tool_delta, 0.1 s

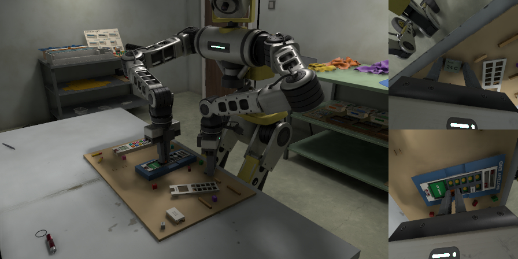R -111 484 942, 0 100 0, 76 0 65, 9. L 46 509 915, 0 100 0, -21 0 -98, 48. Base. Camera 1250, -1 38 93, 100 2 0

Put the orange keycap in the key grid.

R501500500500500500514 L500500500500500500478 B500500500
